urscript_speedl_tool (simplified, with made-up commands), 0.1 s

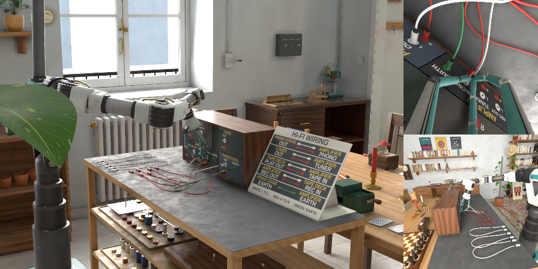R 1 616 2496, 32 93 18, -63 7 77, 4, tips 0 -7 196, 7 8 197, -1 8 198. Base. Camera 700, 0 20 98, 100 0 0

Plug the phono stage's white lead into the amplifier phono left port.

speedl(in_tool([-0.019, -0.005, 0.008, 0.00, 0.00, 0.00]), a=5)
rq_move(187)
set_thumb([0.000, 0.000, 0.000])
set_index([0.000, 0.000, 0.000])
set_middle([0.000, 0.000, 0.000])
set_base([0.000, 0.000, 0.00])
